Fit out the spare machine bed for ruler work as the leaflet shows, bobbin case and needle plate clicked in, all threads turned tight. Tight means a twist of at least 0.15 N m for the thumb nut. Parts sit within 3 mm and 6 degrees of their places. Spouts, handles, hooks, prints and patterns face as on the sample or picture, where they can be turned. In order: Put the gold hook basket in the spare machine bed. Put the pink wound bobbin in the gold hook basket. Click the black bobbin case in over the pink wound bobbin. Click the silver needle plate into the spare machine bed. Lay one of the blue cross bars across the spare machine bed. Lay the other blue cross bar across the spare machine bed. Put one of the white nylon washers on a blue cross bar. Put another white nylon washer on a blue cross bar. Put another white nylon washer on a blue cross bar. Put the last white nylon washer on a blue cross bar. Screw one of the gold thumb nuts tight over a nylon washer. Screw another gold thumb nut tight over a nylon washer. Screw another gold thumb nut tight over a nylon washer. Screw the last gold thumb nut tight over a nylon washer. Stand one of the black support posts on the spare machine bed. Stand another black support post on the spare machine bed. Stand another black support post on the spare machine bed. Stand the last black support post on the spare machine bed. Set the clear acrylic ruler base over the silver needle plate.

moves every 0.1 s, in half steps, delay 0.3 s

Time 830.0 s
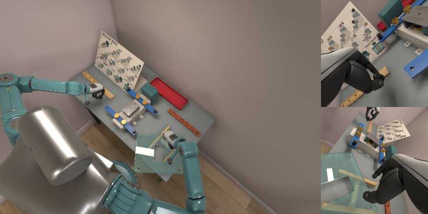C563 R529734313500600500452500587025t515519624i515575626m506543574e551703224 L426747386500600500435500424006t515469624i516441625m507456563e336687363

L521514468
L509514484
hold
hold
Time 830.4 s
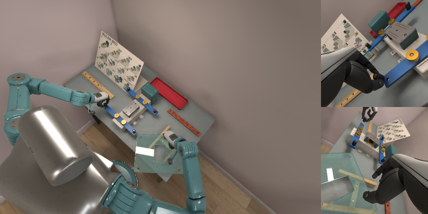C563 R529734312500600500452500587025t515519624i515575626m506543574e551703224 L435748372500600501434500425006t515469624i516441625m507456563e346692368

hold
L500502503
L503506506
L503508506
L502510504
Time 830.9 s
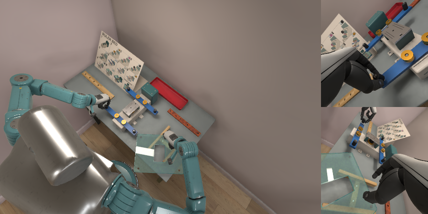C563 R529734313500600500452500587025t515519624i515575626m506543574e551703224 L435748371500600500434500425006t515469624i516441625m507456563e347693368

L499512501
L500512500
L500510500
L500510500
